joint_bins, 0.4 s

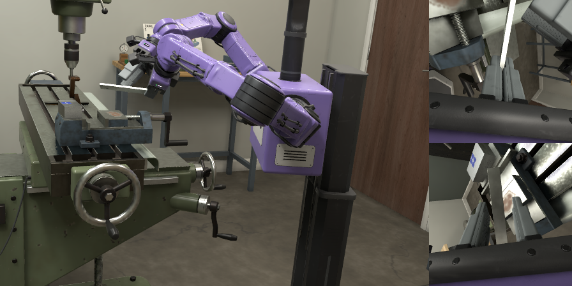R joints 141 33 63 107 99 42 80, 533 16 1111, 54 55 -64, -8 -72 -69, 34. L joints 127 59 79 121 105 58 44, 456 61 1090, 31 -69 -66, -15 -72 68, 6. Torso joints 652. Base. Camera 374 1550 1364, -7 -96 -27, -100 5 8

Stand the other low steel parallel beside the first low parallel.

151 151 125 154 131 173 61 93 123 122 127 100 134 160 39 0 128 128 128 128
